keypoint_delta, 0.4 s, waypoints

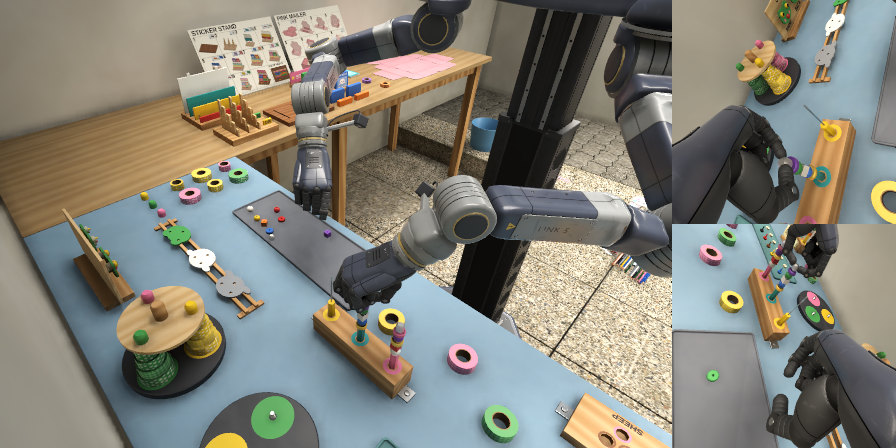R -28 501 676, 0 100 -3, 6 -3 -100, 11, tips 17 28 106, 18 65 108, 7 43 74, -10 40 66, -21 39 60. L 47 500 428, -2 100 0, 100 2 -4, 1, tips 18 -34 106, 18 -58 108, 7 -44 64, -10 -42 57, -22 -41 51. Base. Camera 1444, 0 62 79, 100 0 0

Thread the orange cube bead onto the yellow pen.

R500500500499499505499499496t500500500m500500500r500499499l500500500 L496502498493499495511499516t500497498i500504498m500499500r499499499l500499499 B500501500
